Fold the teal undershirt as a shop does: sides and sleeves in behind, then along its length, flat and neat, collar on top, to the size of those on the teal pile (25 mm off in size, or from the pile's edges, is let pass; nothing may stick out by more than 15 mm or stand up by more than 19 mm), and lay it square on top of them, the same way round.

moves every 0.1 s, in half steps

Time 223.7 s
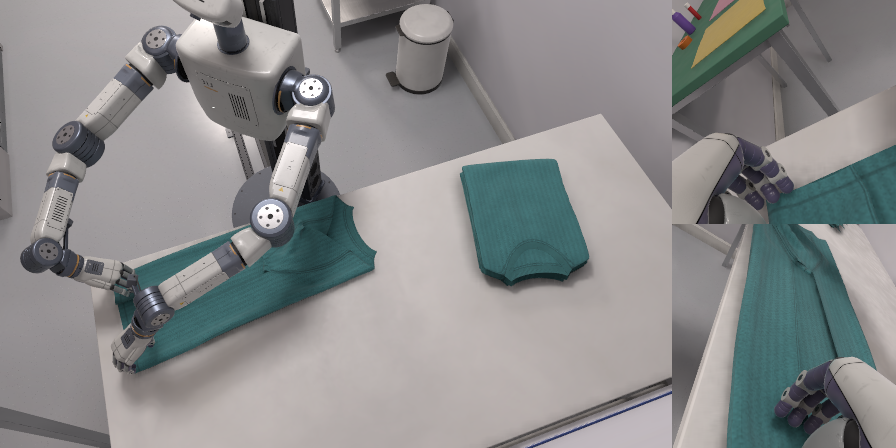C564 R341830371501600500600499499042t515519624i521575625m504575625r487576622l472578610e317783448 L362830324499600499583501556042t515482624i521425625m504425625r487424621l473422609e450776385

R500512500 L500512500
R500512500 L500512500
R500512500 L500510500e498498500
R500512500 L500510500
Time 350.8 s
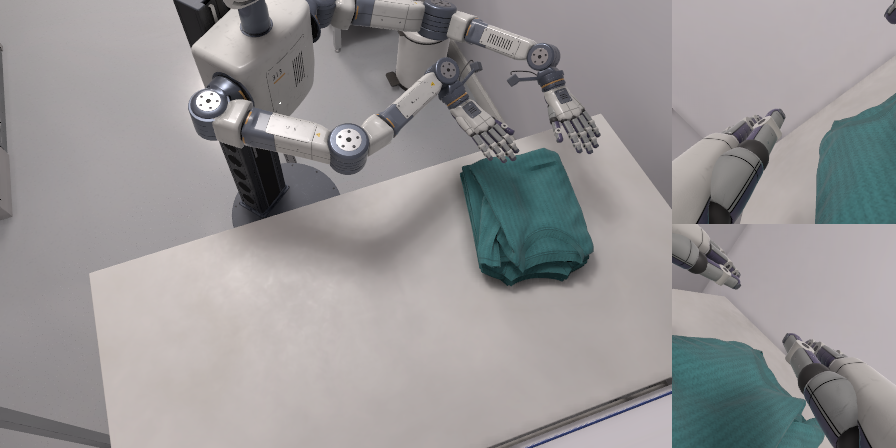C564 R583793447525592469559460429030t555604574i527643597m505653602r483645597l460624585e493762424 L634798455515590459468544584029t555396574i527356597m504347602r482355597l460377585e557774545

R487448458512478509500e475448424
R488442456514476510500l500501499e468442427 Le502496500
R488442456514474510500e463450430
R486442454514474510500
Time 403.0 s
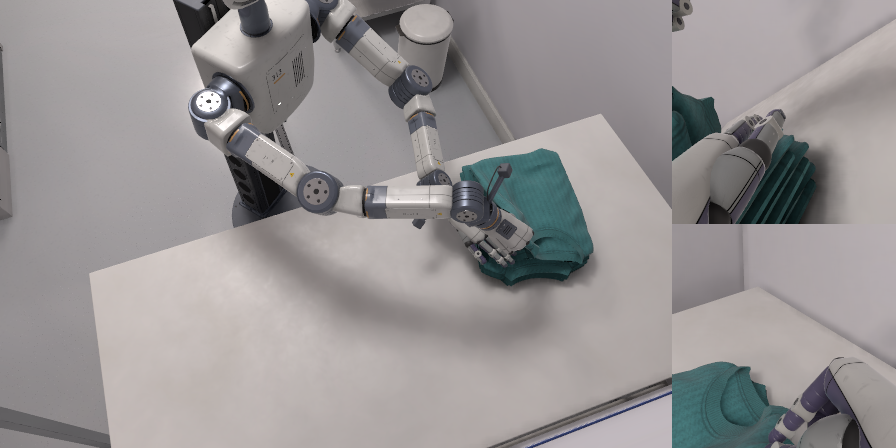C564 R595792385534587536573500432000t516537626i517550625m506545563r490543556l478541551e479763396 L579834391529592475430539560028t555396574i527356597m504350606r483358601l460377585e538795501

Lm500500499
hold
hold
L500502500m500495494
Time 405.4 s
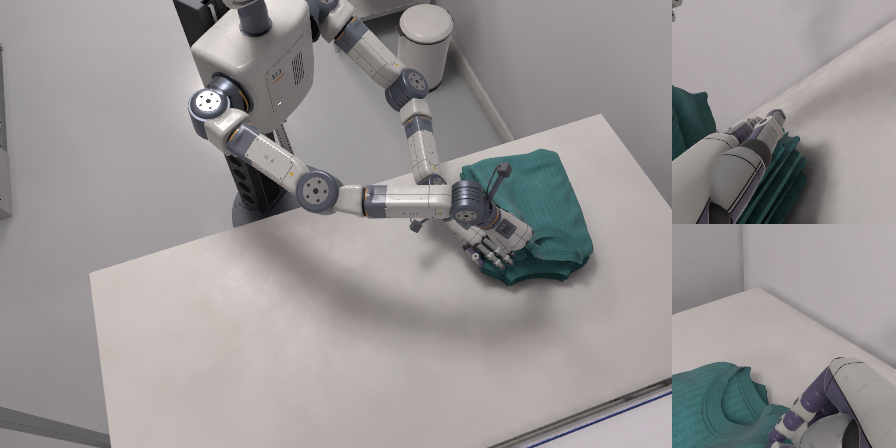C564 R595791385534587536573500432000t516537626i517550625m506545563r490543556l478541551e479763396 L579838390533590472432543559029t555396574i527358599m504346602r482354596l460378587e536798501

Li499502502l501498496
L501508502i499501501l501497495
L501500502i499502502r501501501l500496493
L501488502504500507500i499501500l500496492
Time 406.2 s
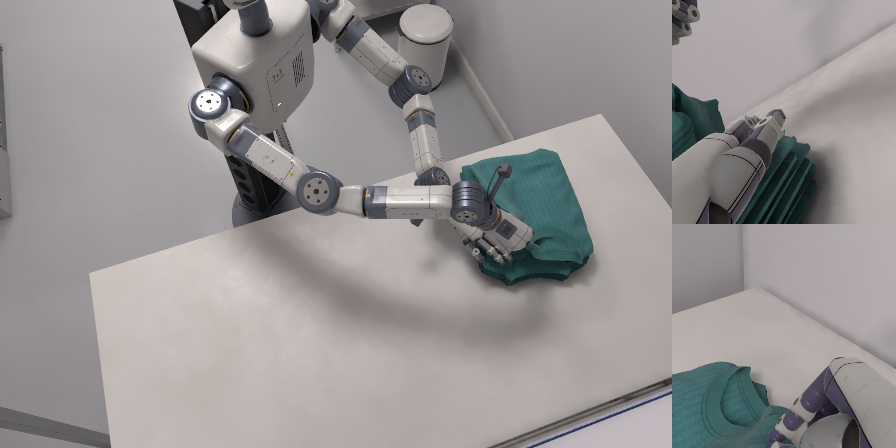C564 R595792385534587537573500432000t516537626i517550625m506545563r490543556l478541551e479764396 L577832392529592474430539560027t555396574i526358598m505351607r483356598l460375582e538796502

L453488518501500502500r499499499l500503503e506508518
L446492520m500497496e508508520
L447492522l500500501
L453490526502502500500
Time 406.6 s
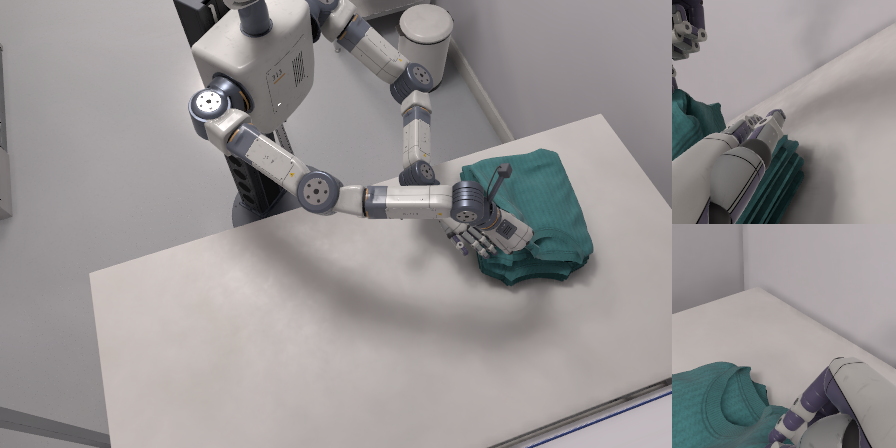C564 R595792385534587537573500432000t516537626i517550625m506545563r490543556l478541551e479764396 L566830396528593475430538560030t555396574i527357597m505347602r482355597l460377585e539798507

L457488527503504503500
L461490528
L462492530501502502500
L462490532501504502500l500500499
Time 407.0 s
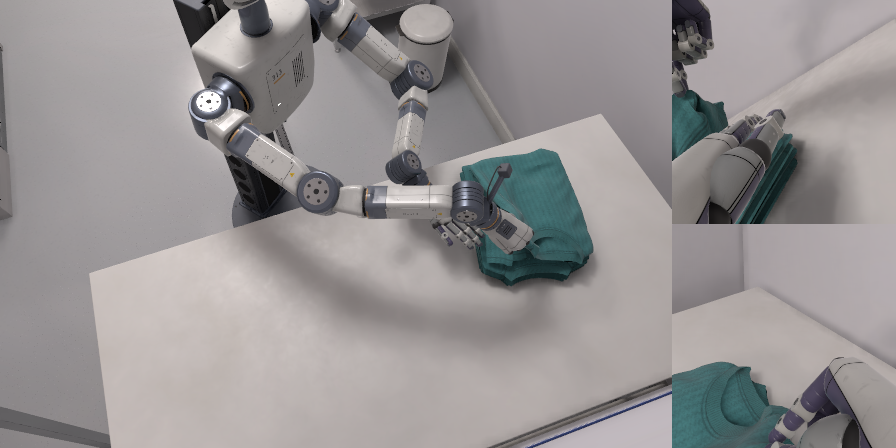C564 R595791385534587537573500432000t516537626i517550625m506545563r490543556l478541551e479764396 L558828401527593475431536562030t555396574i527357597m505346602r482355597l460377585e540801512

L463488534e509502525
L463490534502504500500l501500500
L465492537502504500500
L468492538503504503500l500500501
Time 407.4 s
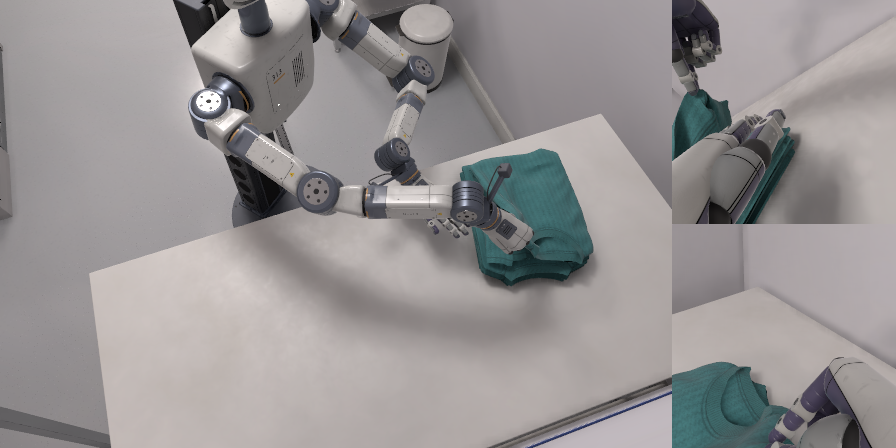C564 R595791385534587537573500432000t516537626i517550625m506545563r490543556l478541551e479763396 L549825410526593475432536564030t555396574i527357597m505346602r482355597l460377585e542802518

L473490537
L479492530
L482496523502502500500l500499499
L490498514l500499498
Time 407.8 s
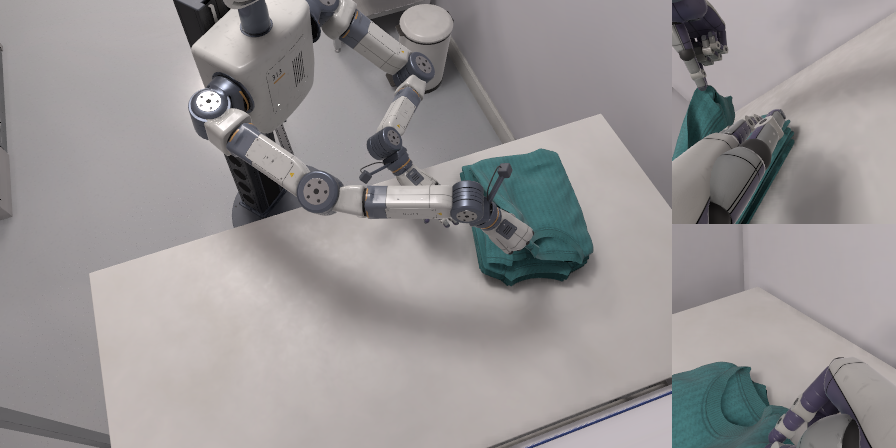C564 R595791385534587537573500432000t516537626i517550625m506545563r490543556l478541551e479763396 L544823416524594476433534566030t555396574i527357597m505346602r482355597l460377585e542803522

hold
hold
Ll500499499
hold
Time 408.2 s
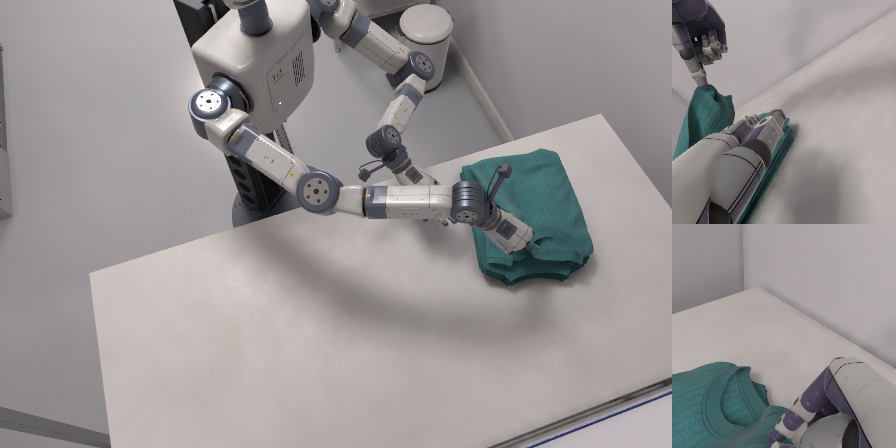C564 R595792385534587537573500432000t516537626i517550625m506545563r490543556l478541551e479763396 L543823417524594476433534566030t555396574i527357597m505346602r482355597l460378586e542803523

hold
Ll499499498
hold
hold
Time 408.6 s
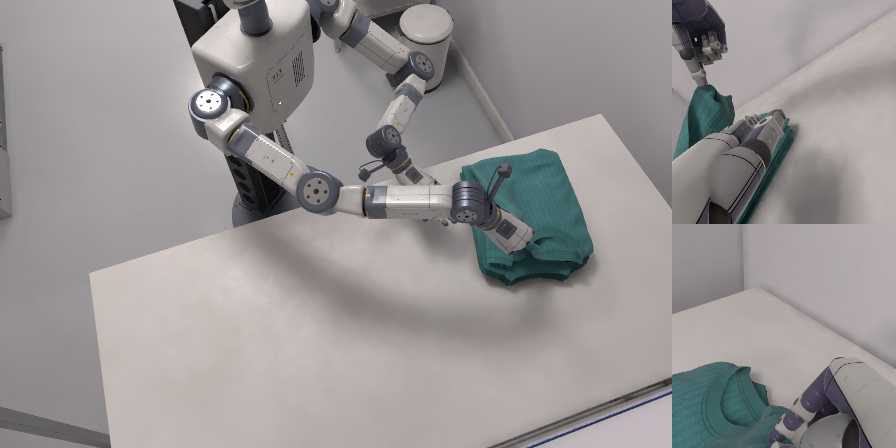C564 R595792385534587536573500432000t516537626i517550625m506545563r490543556l478541551e479763396 L543823417524594476433534566030t555396574i527357597m505346602r482355597l460377586e542803523

Ll500499499
hold
Ll500498498
Ll500498498
hold
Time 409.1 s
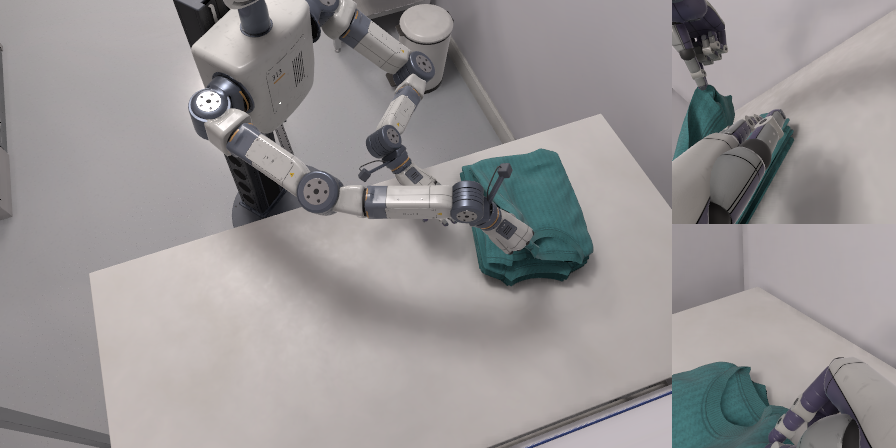C564 R595792385534587536573500432000t516537626i517550625m506545563r490543556l478541551e479763396 L543823417524594476433534566030t555396574i527357597m505346602r482355597l460376585e542803523

hold
hold
Ll500501501
hold
Ll500501501
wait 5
L502500500498498500500
L504500501498496500500
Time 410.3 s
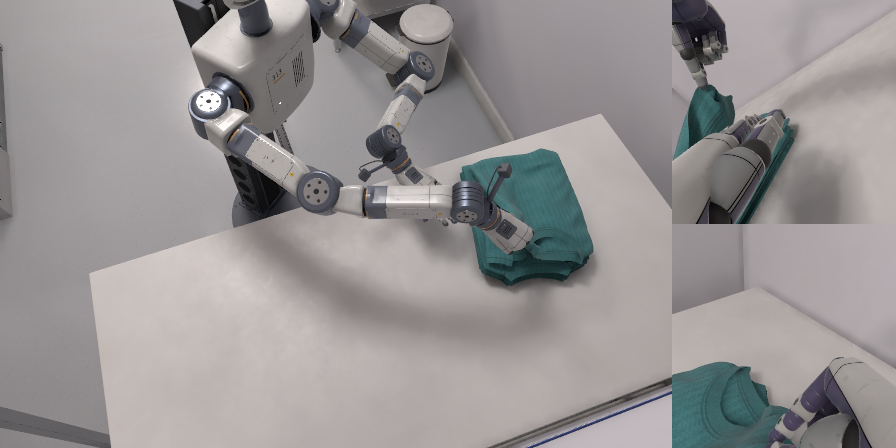C564 R595792385534587537573500432000t516537626i517550625m506545563r490543556l478541551e479763396 L543823417524594476433534566030t555396574i527357597m505346602r482355597l460377585e542803523

L508502502500494500500
L512502501500492500500e501496496
L516504500499490498500e501496496
L518506500499488498500
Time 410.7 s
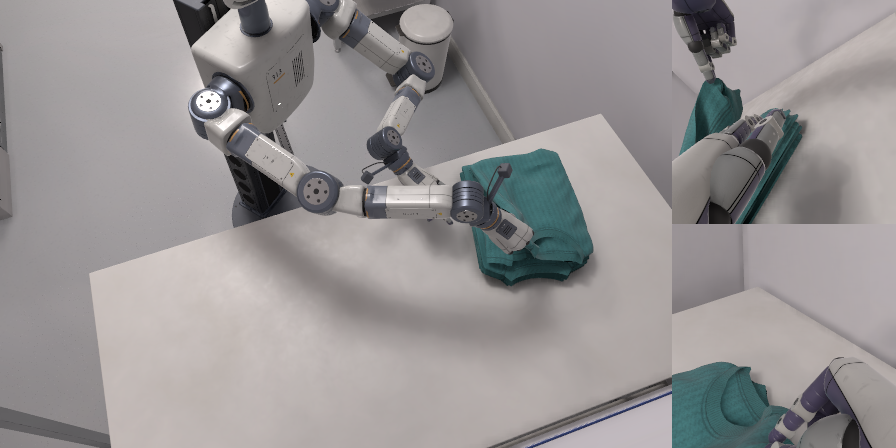C564 R595791385534587536573500432000t516537626i517550625m506545563r490543556l478541551e479763396 L546824417526594477430535562030t555396574i527357597m505346602r482355597l460377585e542803522

L520508501498488500500
L522508501499488498500
L522510501499488498500
L522512501500488498500
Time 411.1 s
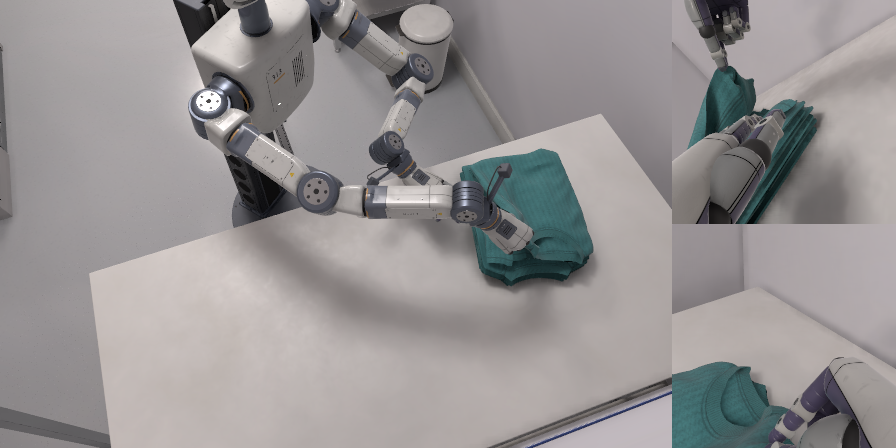C564 R595792385534587536573500432000t516537626i517550625m506545563r490543556l478541551e479763396 L551826418529593478425537555030t555396574i527357597m505346602r482355597l460377585e541804521

L525512500499488498500
L523512499498488500500
L525514500498490500500
L527516498499494498500
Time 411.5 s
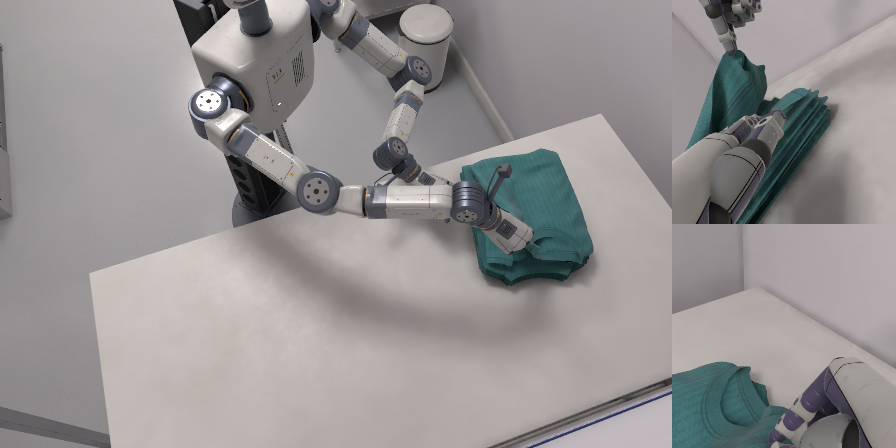C564 R595792385534587536573500432000t516537626i517550625m506545563r490543556l478541551e479763396 L556828418532593480420538548030t555396574i527357597m505346602r482355597l460377585e540805520

L529520499500496498500
L529522499500496498500
L531520499499496498500
L531518501
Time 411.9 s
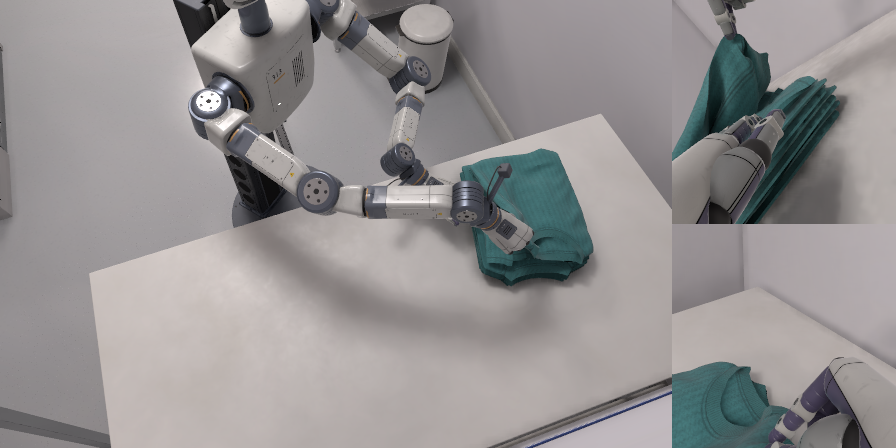C564 R595792385534587536573500432000t516537626i517550625m506545563r490543556l478541551e479763396 L563833417534592481420539545030t555396574i527357597m505346602r482355597l460377585e540806520

L534512504499498498500e508494508
L534508504
L536506504499500498500
L534506504499500498500
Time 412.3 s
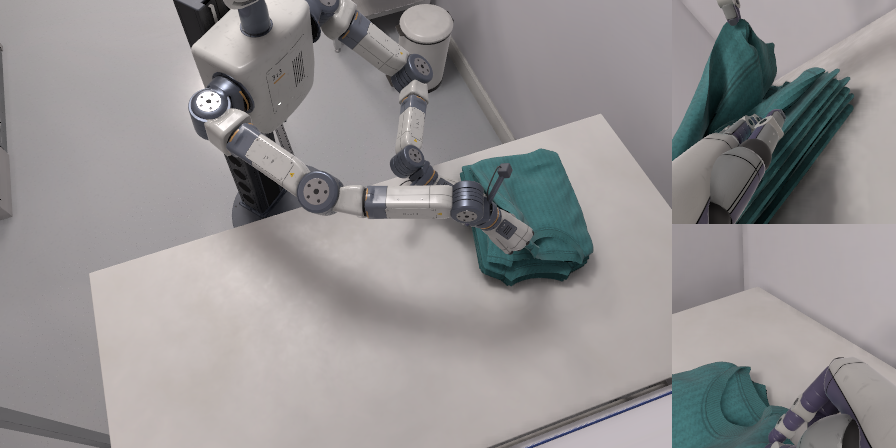C564 R595792385534587536573500432000t516537626i517550625m506545563r490543556l478541551e479763396 L569835418535592480420540544030t555396574i527357597m505346601r482355597l460377585e541804522

L532504503499500498500
L528502503499500498500
L522500503
L514500503498500500500
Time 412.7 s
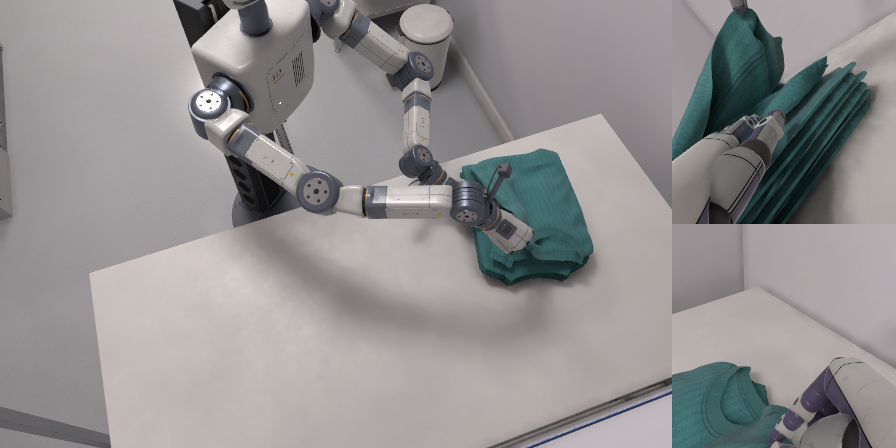C564 R595792385534587536573500432000t516537626i517550625m506545563r490543556l478541551e479763396 L576835419537591480421542544030t555396574i527357597m505346601r482355597l460377585e542804523

L506500501
hold
hold
hold
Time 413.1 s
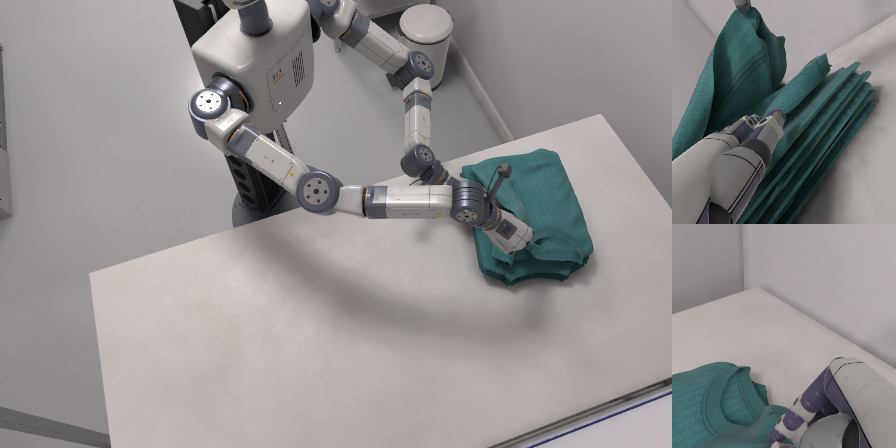C564 R595792385534587537573500432000t516537626i517550625m506545563r490543556l478541551e479763396 L577835419537591479421542544030t555396574i527357597m505346601r482355597l460377585e542804524

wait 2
L500502500
L500506500
L500508500
L500510500
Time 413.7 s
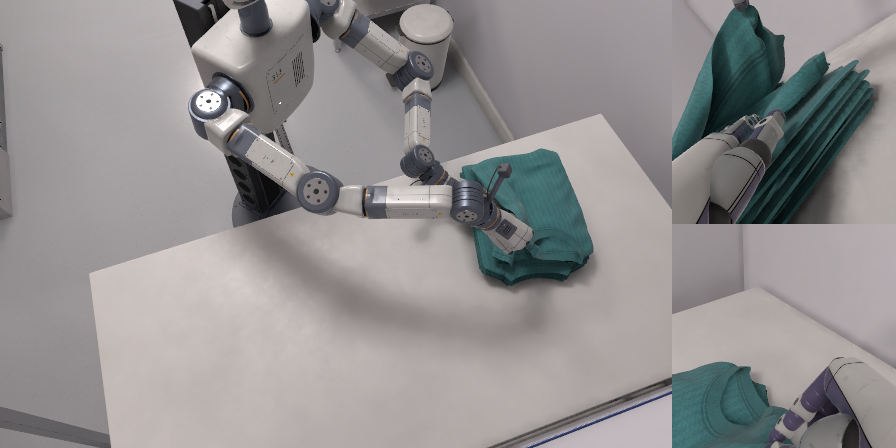C564 R595791385534587536573500432000t516537626i517550625m506545563r490543556l478541551e479763396 L577836419537590479421543544030t555396574i527356596m505346601r482354597l460377585e542804524

L500512500r500501501
L500512500m499501501
L502514500
L502516500m499502503r501502502l500501501
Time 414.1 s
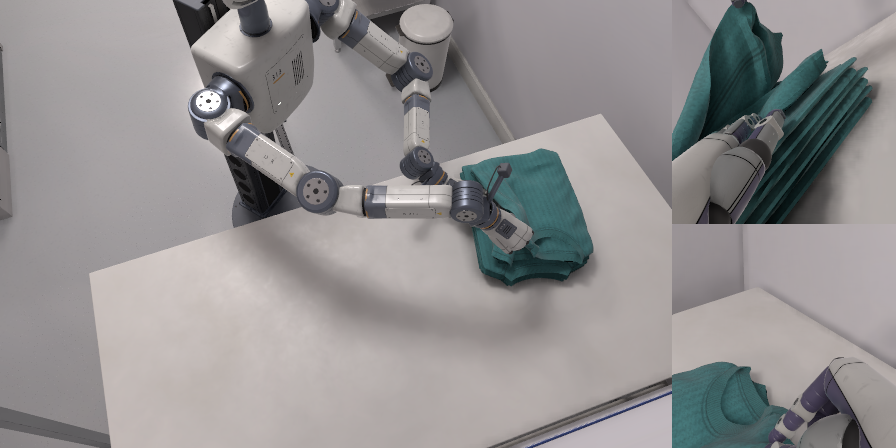C564 R595791385534587536573500432000t516537626i517550625m506545563r490543556l478541551e479763396 L577837419538590478421544543031t555396574i527356595m504345600r482354596l460376584e541805524

L500518500i499501502
L500518500m500503504r501503504
L502520500i500503503m500504505
L502518500i500503503m500505506r500504505
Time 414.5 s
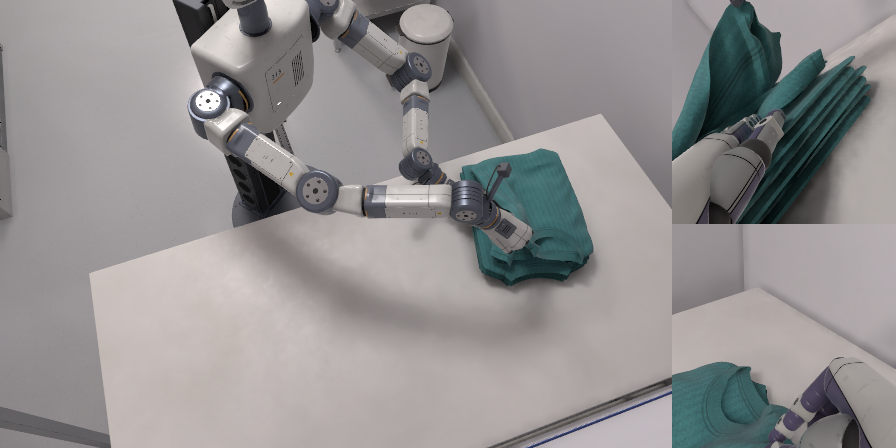C564 R595791385534587536573500432000t516537626i517550625m506545563r490543556l478541551e479763396 L577838419539589478422545543032t555396574i526355595m504344599r483353595l460376584e541806524

Li500503504m500506506r500505506l500502502
Li500504504l500502503
Li500504505m500507507r500506506
Ll500503503
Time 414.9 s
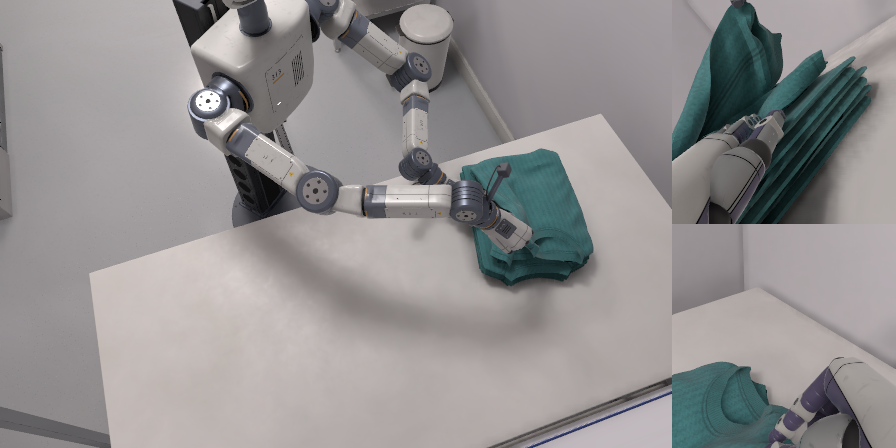C564 R595791385534587536573500432000t516537626i517550625m506545563r490543556l478541551e479764396 L577838419540589478422546543031t555396574i526355596m504345600r482354596l460376585e541806524

Li501504505m500507508r500506506l500501501
Ll500502501
Li501504504r500506506l500502502
Li501505504m499507508r500506507
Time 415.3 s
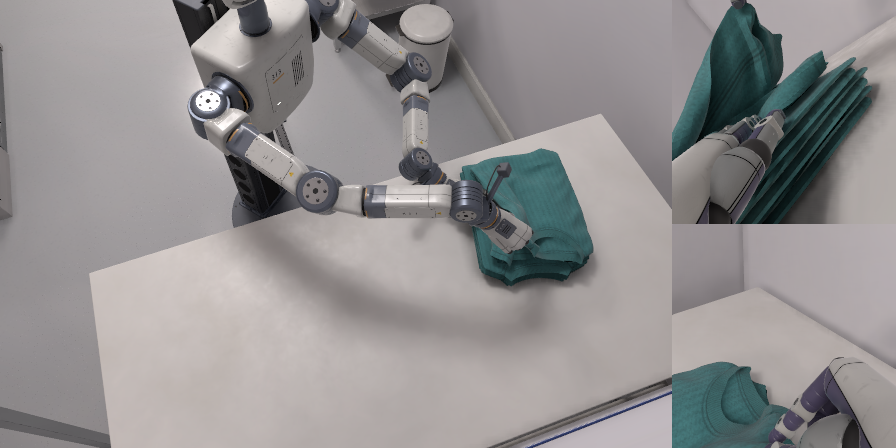C564 R595791385534587536573500432000t516537626i517550625m506545563r490543556l478541551e479764396 L577838419540589477422546543031t555396574i526356596m504346601r482355596l460377585e541806524

hold
hold
L500512502m500507508e507490497
L500500502505500512500i500504505l501502502e509486496
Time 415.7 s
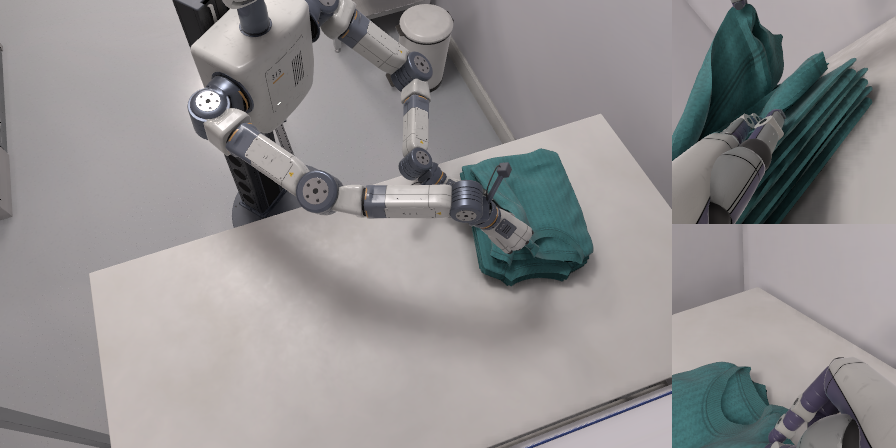C564 R595791385534587536573500432000t516537626i517550625m506545563r490543556l478541551e479763396 L577837419540589478422545543029t555396574i527358597m504347602r482355598l460378586e541805524

L500488502507500514500m500507508r500506506
L498478501507500514500
L485476501507500512500i500501501m499505505r500503503l500499499
L469480501i500498498m499503502r500501501l499498498
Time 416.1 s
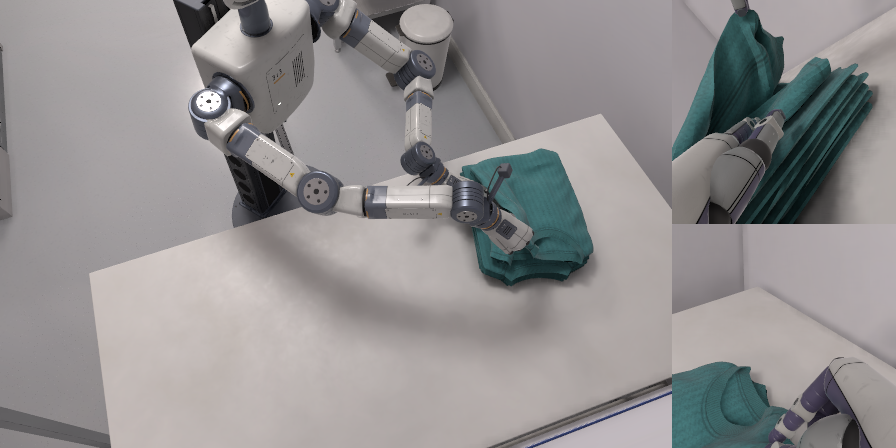C564 R595792385534587537573500432000t516537626i517550625m506545563r490543556l478541551e479763396 L574833419533593482419538545025t555396574i527360601m504352608r483360603l461379587e543802523

L452484501501502504500i500496496m500501500r500497497
L440488502501502502500m500496495r500496495
L439486506501504502500m501494494r500496496e499502498
L447486508501506502500
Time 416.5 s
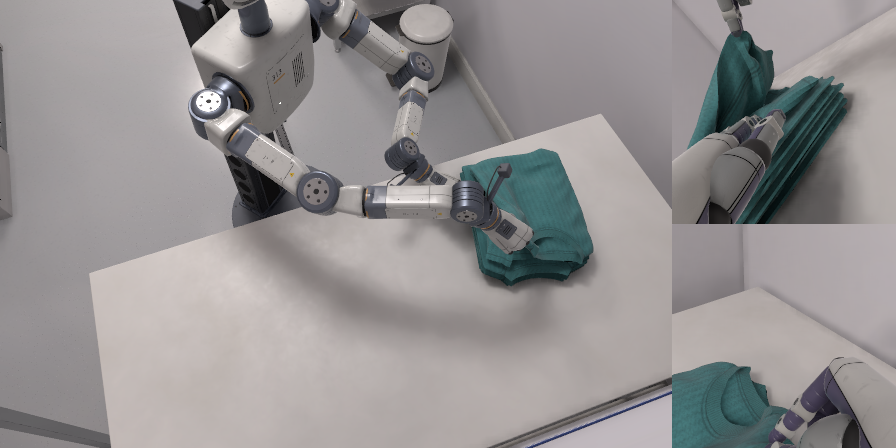C564 R595791385534587537573500432000t516537626i517550625m506545563r490543556l478541551e479763396 L562830420531593481420536547029t555396574i527357597m504348603r482356598l460377585e542803523

L452484513501506502500r500499499
L451484515501506502500
L452482520501506502500
L452482521501506502500
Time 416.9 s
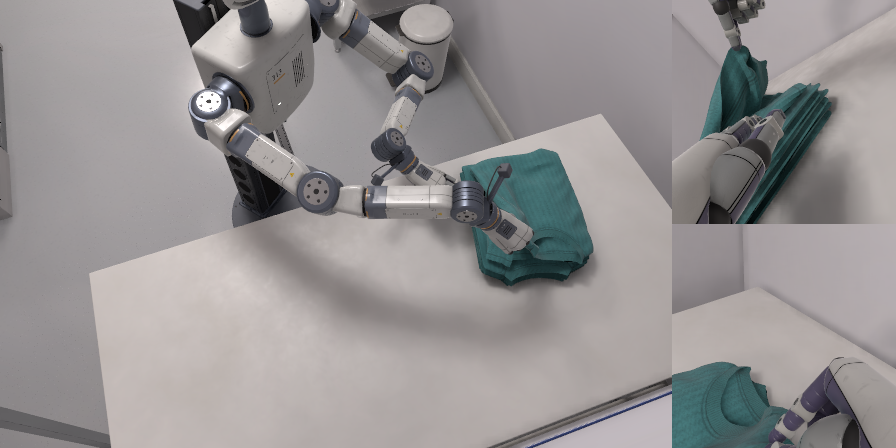C564 R595791385534587537573500432000t516537626i517550625m506545563r490543556l478541551e479763396 L552826424529594481421535551030t555396574i527357597m505347602r482355597l460377585e542804525

L453482524501506502500e504498509
L455480526501506502500
L461480526502506500500
L463484524504506501500
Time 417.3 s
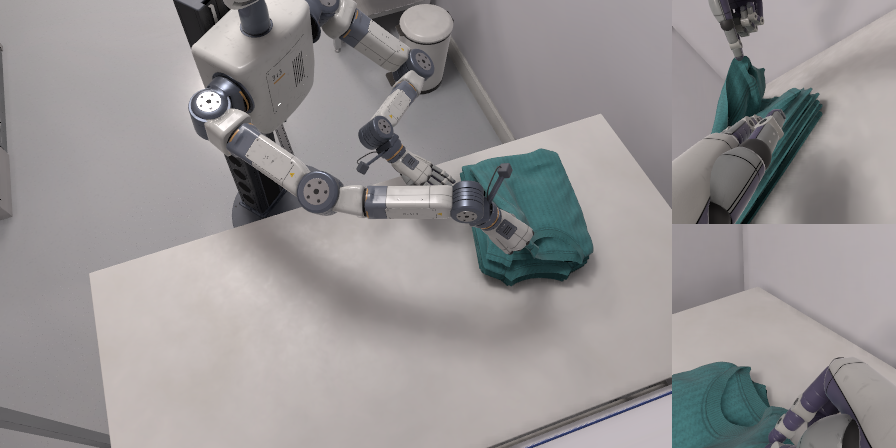C564 R595792385534587537573500432000t516537626i517550625m506545563r490543556l478541551e479764396 L542822429528594480424534555030t555396574i527357597m505347602r482355597l460377585e542805527

L473486520501504502500
L482490516501504502500
L491494510
hold
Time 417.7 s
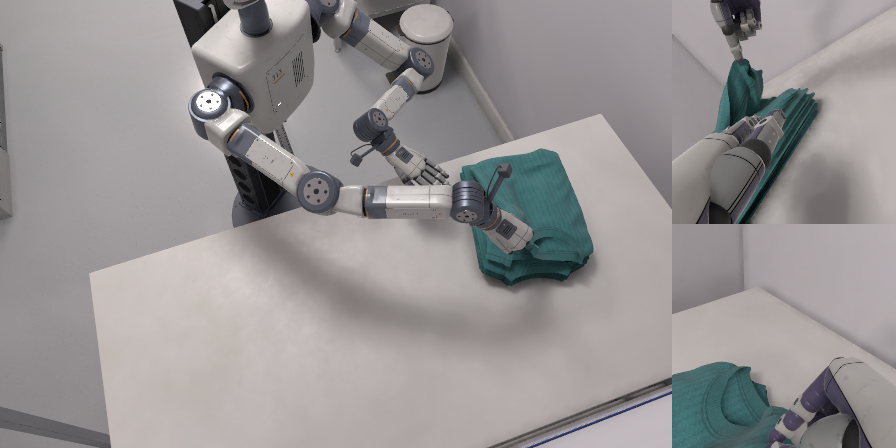C564 R595791385534587537573500432000t516537626i517550625m506545563r490543556l478541551e479764396 L539820432526595480424533557030t555396574i527357597m505347602r482355597l460377585e543805528

hold
hold
R496502499
R492504498
R487506495
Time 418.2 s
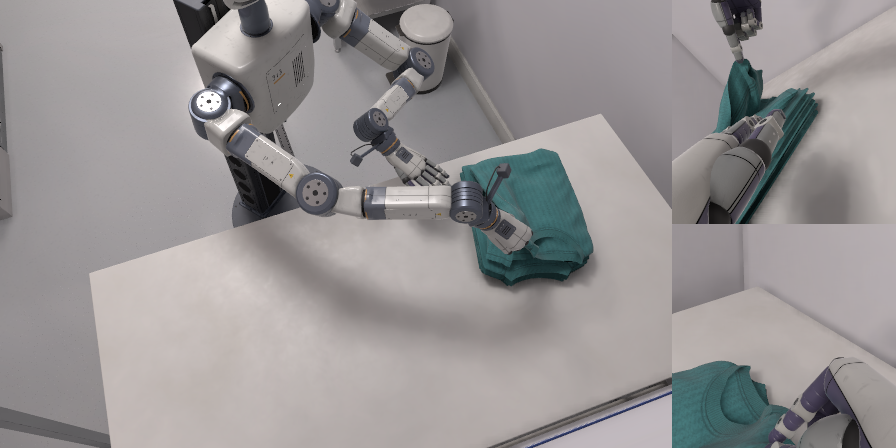C564 R594792385534587536573500432000t516537626i517550625m506545563r490543556l478541551e478764395 L539820432526595481424532557030t555396574i527357597m505347602r482355597l460377585e543805528

R481508491
R480512491
R480514491
R481516493
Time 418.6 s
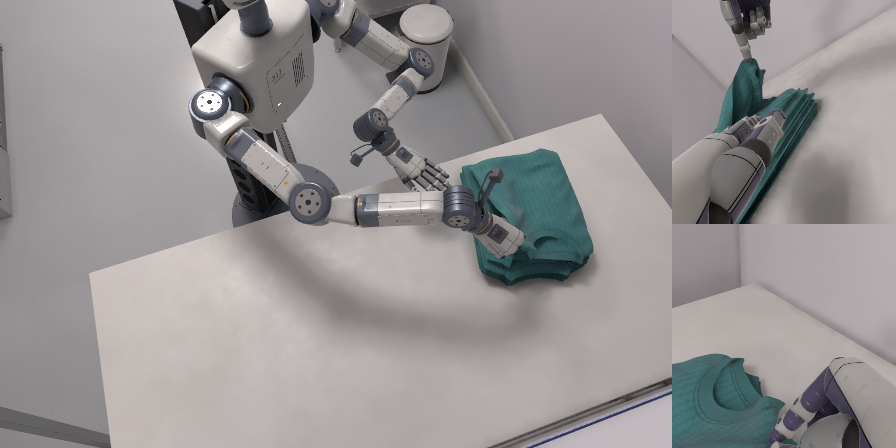C564 R590794383534587536573500432000t516537626i517550625m506545563r490543556l478541551e474767391 L539820432526595481424532557030t555396574i527357597m505347602r482355597l460377585e543805528

R481516491
R483516492
R485518492
R487520493500500502500
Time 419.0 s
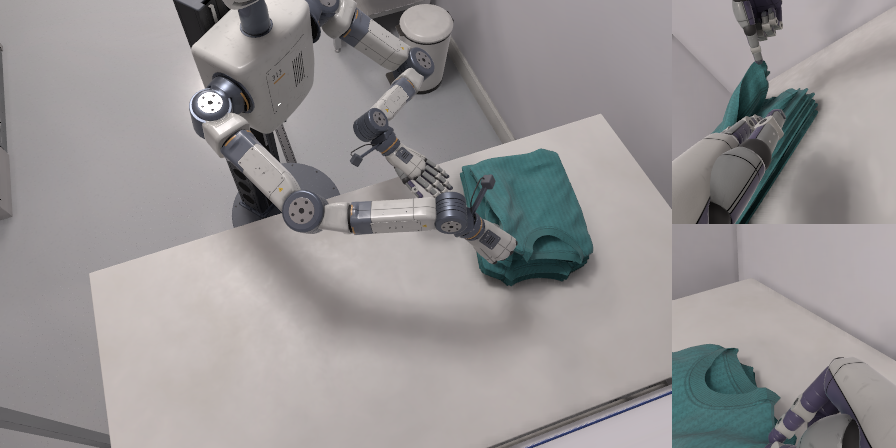C564 R587798382534587536573500432000t516537626i517550625m506545563r490543556l478541551e470770388 L539820432526595481424532557030t555396574i527357597m505347602r482355597l460377585e543805528

R490520491
R489522493498500501500
R491524494498500501500
R494524492
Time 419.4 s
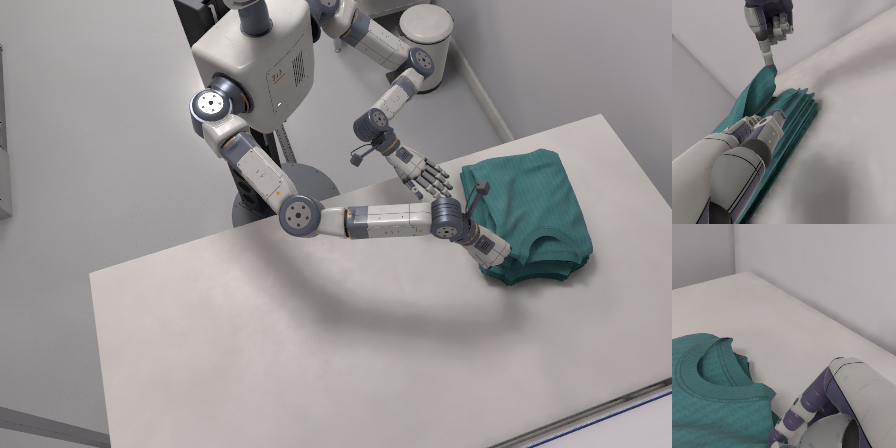C564 R584803380533588535573500432000t516537626i517550625m506545563r490543556l478541551e468773386 L539820432526595481424532557030t555396574i527357597m505347602r482355597l460377585e543805528

R496524493499500504500
R497524493497500503500
R501526496497500503500
R501526496497500503500
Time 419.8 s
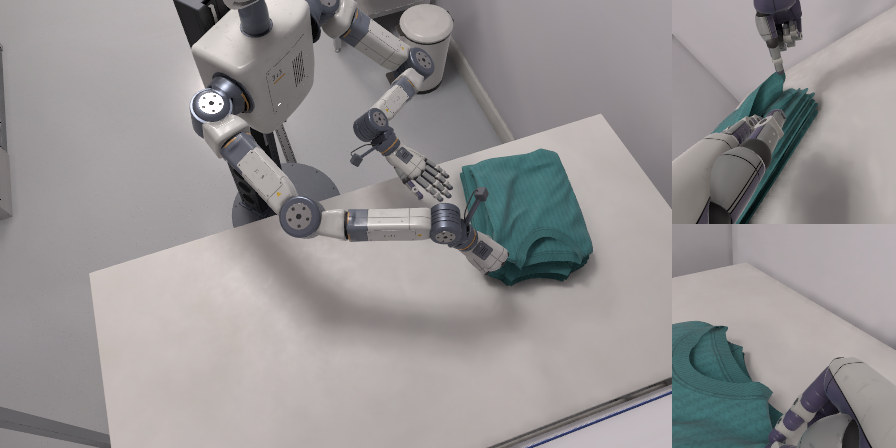C564 R584808379531589534573500432000t516537626i517550625m506545563r490543556l478541551e468775387 L539820432526595481424532557030t555396574i527357597m505347602r482355597l460377585e543805528

R503524497495500503500
R502522499
R502518499498500501500
R500514498498500501500
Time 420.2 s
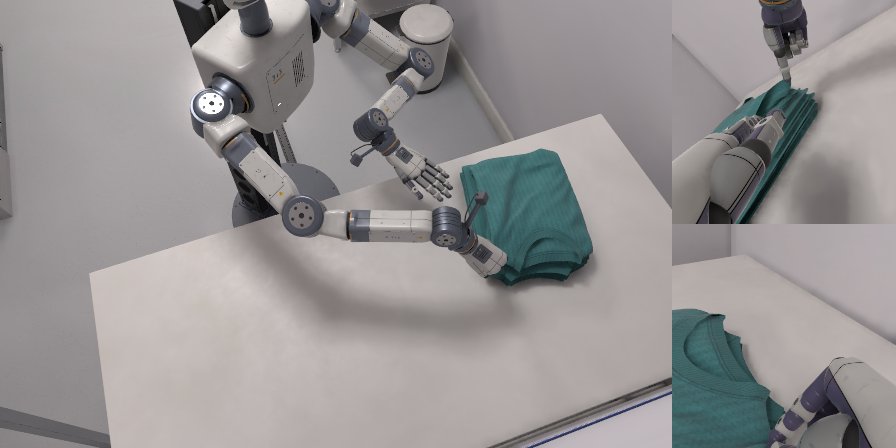C564 R584813378530590532573500432000t516537626i517550625m506545563r490543556l478541551e469776389 L539820432526595481424532557030t555396574i527357597m505347602r482355597l460377585e543805528

R500510498498500501500
R500506498
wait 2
R500500500
L500500498
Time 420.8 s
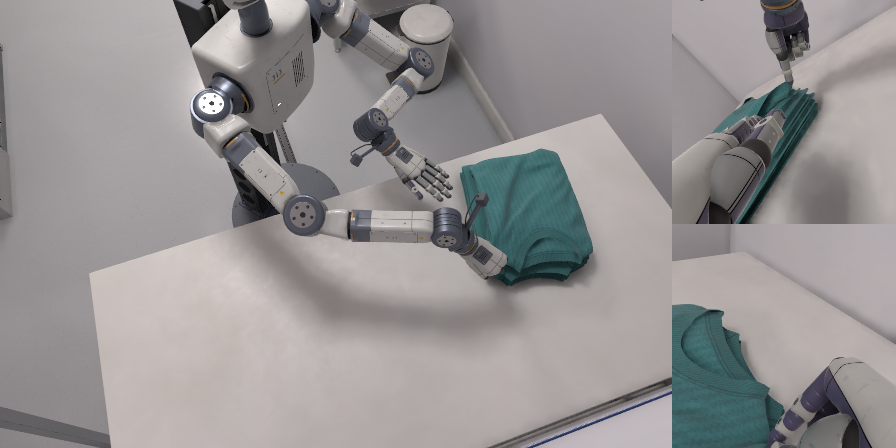C564 R584814378529591531573500432000t516537626i517550625m506545563r490543556l478541551e470776389 L539820432526595481424532557030t555396574i527357597m505347602r482355597l460377585e543805528

L507498496498500500500
L517492490499498498500
L529488482499496498500
L537486476499496498500e511482490
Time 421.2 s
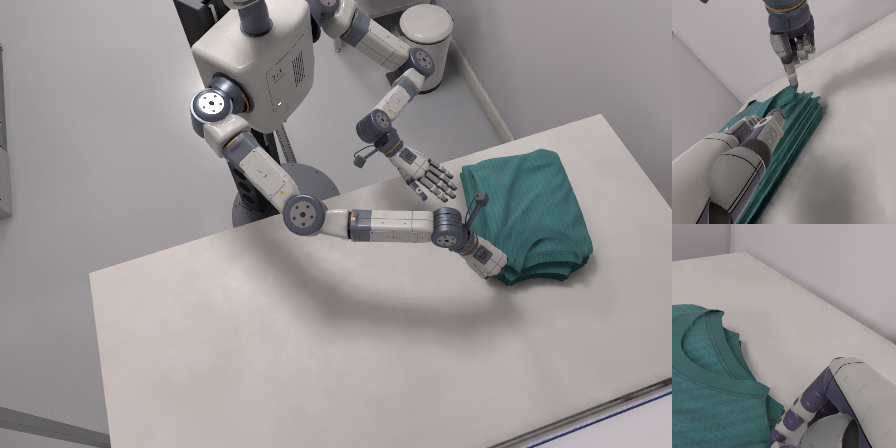C564 R584814378529591531573500432000t516537626i517550625m506545563r490543556l478541551e470776389 L542819430527594480424534555030t555396574i527357597m505347602r482355597l460377585e543804527

L545488474497496497500
L552488471497496495500
L556492470497496495500
L557496468497496497500
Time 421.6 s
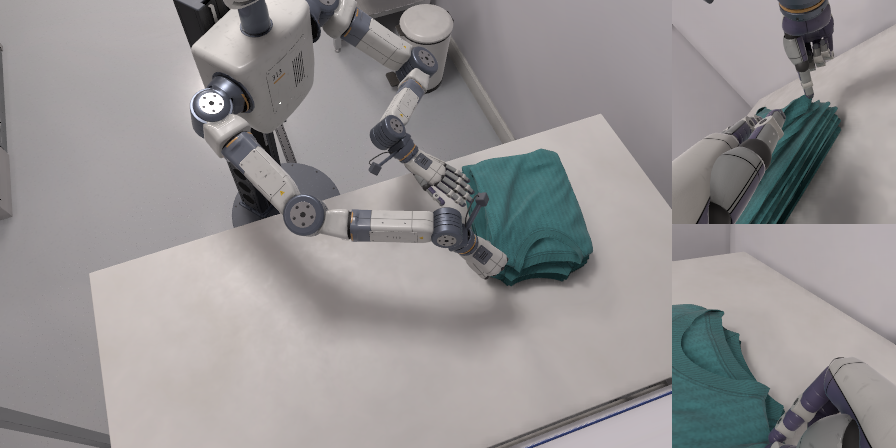C564 R584814378529591531573500432000t516537626i517550625m506545563r490543556l478541551e470776389 L552817424530593480423536553030t555396574i527357597m505347602r482355597l460377585e545800524

L561500469497496497500
L563504470497496495500e505486487
L565508470497496495500e505486487
L562512472497496495500e501490486
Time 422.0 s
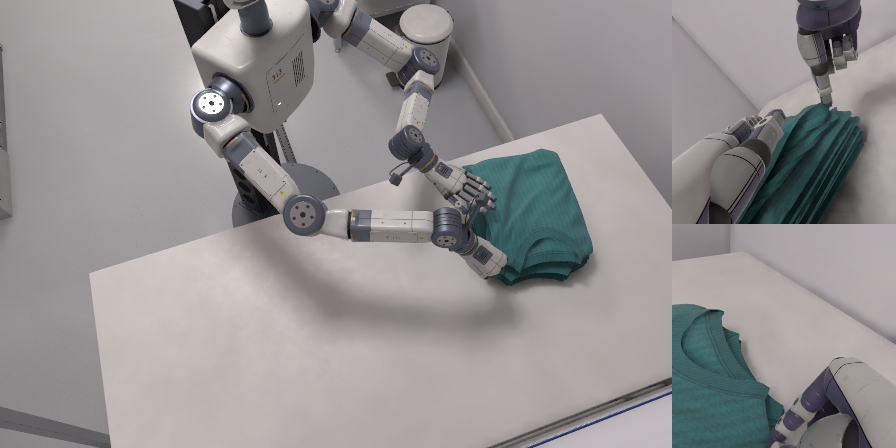C564 R584814378529591531573500432000t516537626i517550625m506545563r490543556l478541551e470776389 L565817418533592479423539550030t555396574i527357597m505347602r482355597l460377585e545798521

R500500500 L557516475497496495500e497496485
L553520478497496497500e497498487
L539524484497496497500
L527528490497498497500
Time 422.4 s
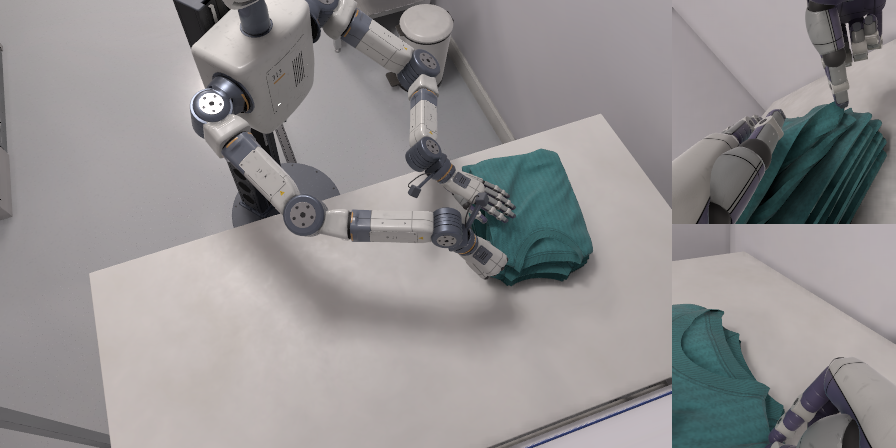C564 R584814378529591531573500432000t516537626i517550625m506545563r490543556l478541551e470776389 L578821413535591478422541547030t555396574i527357597m505347602r482355597l460377585e545797518

L515528495
L509526498499500498500
L504516499
hold
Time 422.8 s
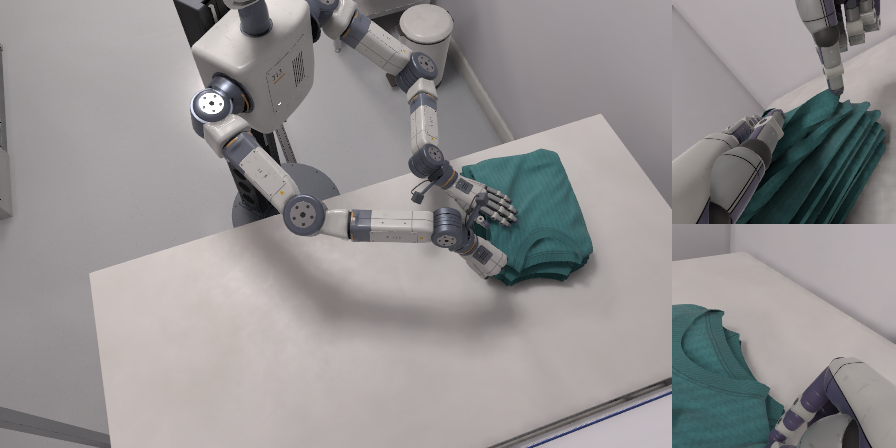C564 R584814378529591531573500432000t516537626i517550625m506545563r490543556l478541551e470776389 L581826411537590477423543546030t555396574i527357597m505347602r482355597l460377585e544799518

hold
hold
L500502500
L500508500
L500512500
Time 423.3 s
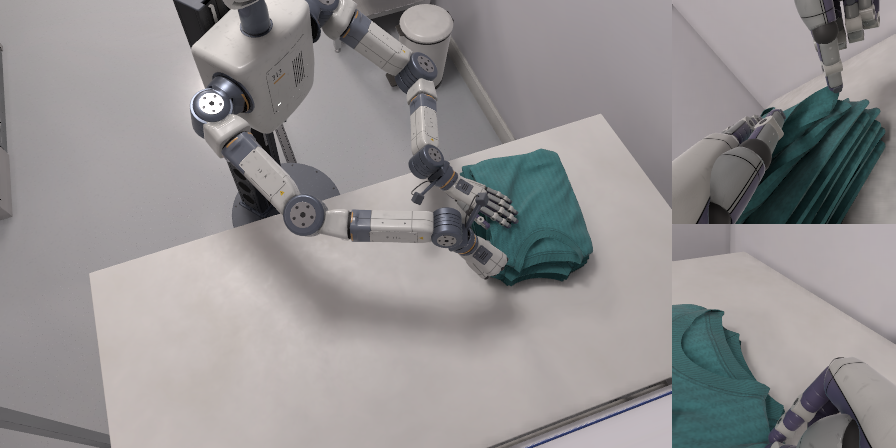C564 R584814378529591531573500432000t516537626i517550625m506545563r490543556l478541551e470776389 L581827412537590477423543546030t555396574i527357597m505347602r482355597l460377585e543799518

L500512500
L500510500
L500510500
L500512500
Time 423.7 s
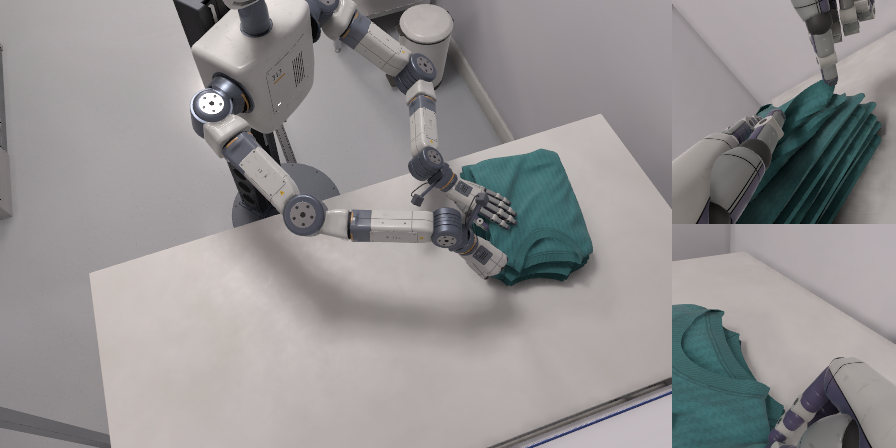C564 R584814378529591531573500432000t516537626i517550625m506545563r490543556l478541551e470776389 L581830412537590477423544546030t555396574i527357597m505347602r482355597l460377585e543800518

L500512500
L500512500
L500512500
L498512500
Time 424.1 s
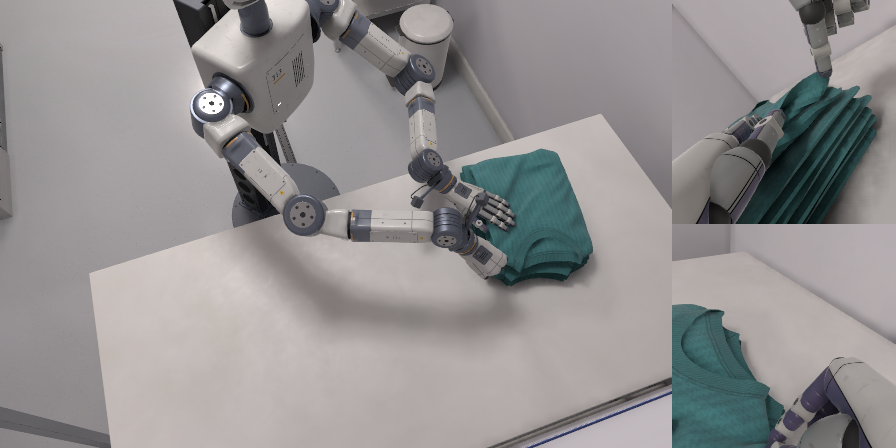C564 R584814378529591531573500432000t516537626i517550625m506545563r490543556l478541551e470776389 L581832412537590477423544546030t555396574i527356597m505347602r482355597l460377585e542801518

L498512500
L500512500
L500514500
L500514500
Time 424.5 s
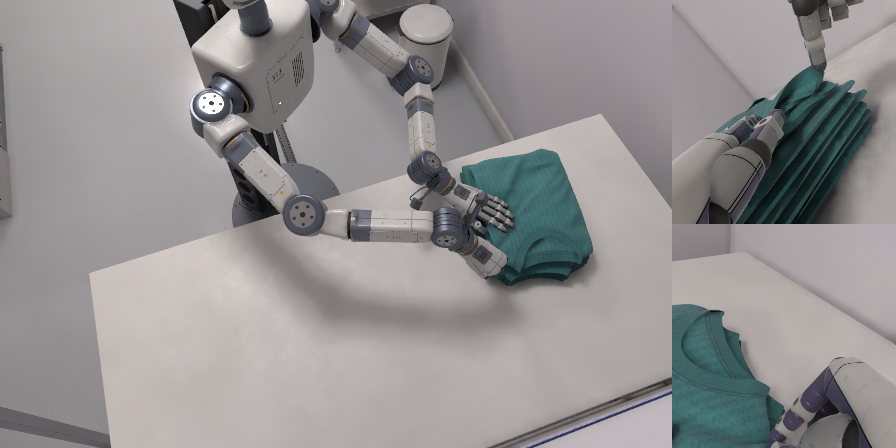C564 R584814378529591531573500432000t516537626i517550625m506545563r490543556l478541551e470776389 L581834412538590477423544546030t555396574i527356596m505346602r482355597l460377585e541802518

L500514500
L500516500i500501501
L502520500m499501501e500498500
L502522500i500502502
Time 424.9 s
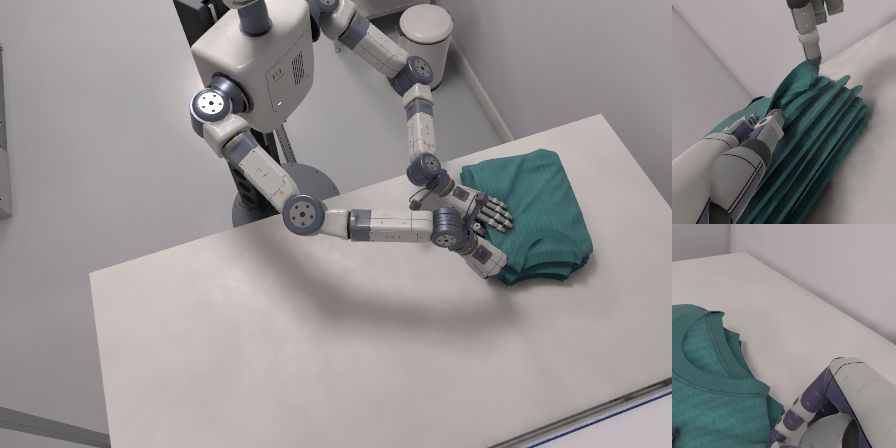C564 R584814378529591531573500432000t516537626i517550625m506545563r490543556l478541551e470776389 L581836411538589477423545546031t555396574i527356595m504346601r482355596l460376583e541803518

L502520500r500501502l500502502
L500520500l500502503
L500524502i500503503m500502502
L500526502i500503504l500503504
